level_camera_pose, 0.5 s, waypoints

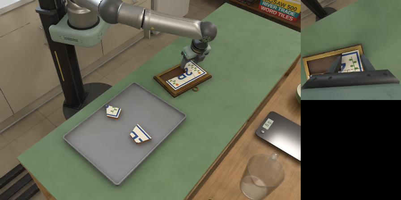R 192 830 957, -15 95 28, 88 0 47, 61. Camera 864, 2 75 66, 100 -2 0
R548707489485595528588500547061

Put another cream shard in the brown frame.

R548707489485595528588500547076
